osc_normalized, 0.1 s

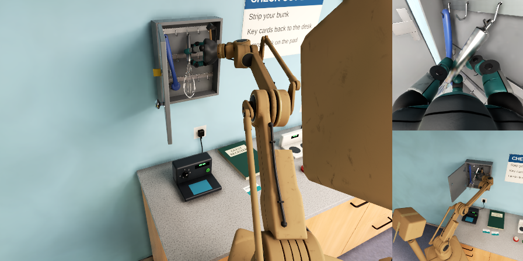R 512 -641 632, 98 13 -12, 4 -82 -56, 30, tips 0 -20 124, 24 14 121, -24 14 120. Camera 113 347 919, 30 -79 -54, -93 -36 0

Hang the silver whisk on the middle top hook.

[-0.003, -0.016, -0.008, -0.063, 0.021, -0.012, 0.77, 0.000, 0.000, 0.000, 0.000, 0.000, 0.000, 0.000, 0.000, 0.000]
